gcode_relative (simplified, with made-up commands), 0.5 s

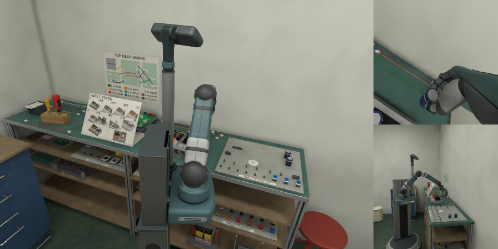R 162 662 154, -17 7 -98, 41 91 0, 29, tips 15 23 124, 24 67 125, 7 66 125. Base. Camera 2 -777 867, 2 89 -45, 100 0 4

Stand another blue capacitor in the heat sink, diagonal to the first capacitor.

G91 G1 X-33.4 Y-81.0 Z0.4 A-0.6 B-0.2 C2.0 S13.8
